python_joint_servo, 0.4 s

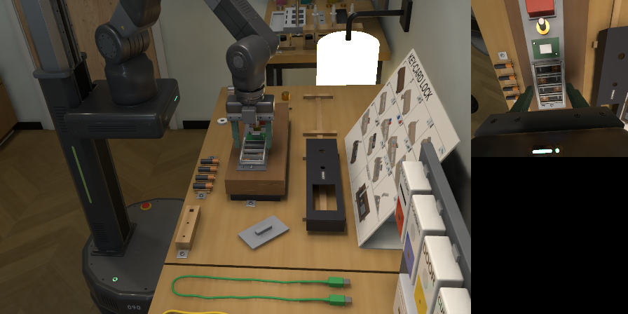R joints 29 44 89 -1 46 -118, 460 -298 100, 0 -1 -100, 100 -1 0, 67. Torso joints 486. Camera 584 -1263 721, -14 81 -56, 99 12 -8
arm.servo_j([0.504, 0.776, 1.558, -0.016, 0.801, -2.053])
arm.gripper.move(0.067)
torso.move(0.486)

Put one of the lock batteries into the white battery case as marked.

arm.servo_j([0.514, 0.710, 1.643, -0.016, 0.777, -1.723])
arm.gripper.move(0.027)
